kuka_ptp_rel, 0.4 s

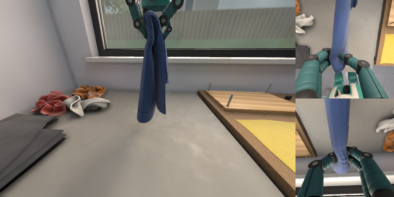R joints 98 31 -51 57 71 -105 -33, 610 -103 1097, 18 -4 -98, 26 97 0, 4, tips 0 -18 145, 12 2 146, -12 4 147. L joints 115 30 -72 90 -84 89 -19, 438 -73 1111, 23 -5 -97, -25 -97 -1, 0, tips 0 -8 141, 12 -25 146, -12 -24 146. Torso joints 483. Base. Head -9 26. Camera 199 -14 1070, 89 -14 -44, -15 -99 0

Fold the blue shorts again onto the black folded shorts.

R: PTP_REL {A1 0.06, A2 0.00, A3 0.03, A4 0.71, A5 0.02, A6 -0.29, A7 0.64}
R: GRIP(0.0)
L: PTP_REL {A1 -0.01, A2 0.58, A3 0.16, A4 1.00, A5 0.05, A6 -0.02, A7 0.47}
SET_base({forward -5.7, left 2.5, turn_left 1.65})
